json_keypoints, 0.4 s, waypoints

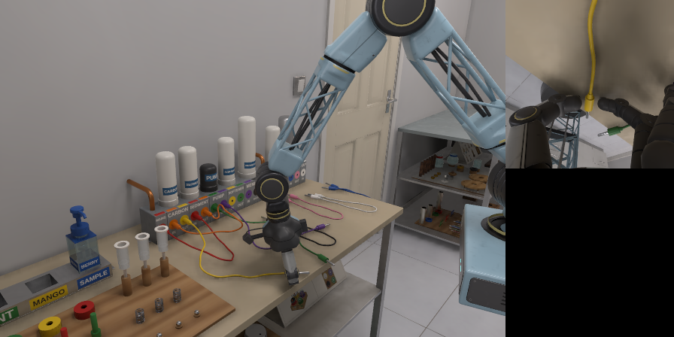R 563 146 809, -15 -15 -98, 52 -85 5, 25, tips 0 -25 158, 30 124 157, 0 23 160, -30 124 157. Base. Camera 244 987 1415, 43 -84 -33, -89 -46 0
{"arm": {"points": [581.3, 164.1, 926.2, 551.0, 164.9, 808.0, 574.4, 126.5, 810.3], "thumb": [0.0, -25.2, 157.7], "index": [30.3, 124.3, 156.9], "middle": [0.0, 23.2, 159.8], "ring": [-30.3, 124.5, 156.9]}, "base": [0.0, 0.0, 0.000]}

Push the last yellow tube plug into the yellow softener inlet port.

{"arm": {"points": [581.4, 164.2, 920.0, 554.8, 159.6, 802.0, 571.5, 132.2, 803.7], "thumb": [0.0, -20.5, 157.7], "index": [30.3, 124.2, 157.1], "middle": [0.0, 14.6, 159.9], "ring": [-30.3, 124.7, 156.7]}}
